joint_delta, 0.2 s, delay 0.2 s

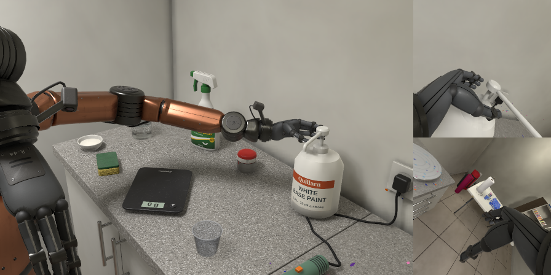R joints -40 48 -8 59 -36 57 45, 586 101 1265, 0 0 -100, 100 0 0, 81, tips 13 -10 103, 18 89 104, 3 90 105, -11 90 102. L joints -74 -84 -87 64 -56 -8 43, 341 840 1083, 98 17 -6, 17 -99 -1, 70, tips 13 2 104, 18 -80 105, 3 -80 105, -10 -81 102. Torso joints 217. Camera 962 21 1575, -71 54 -45, 60 80 1

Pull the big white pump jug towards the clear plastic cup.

R500500500498501502499500 L439507477438464491550501t500500500i500499500m500500500r500500500 T499
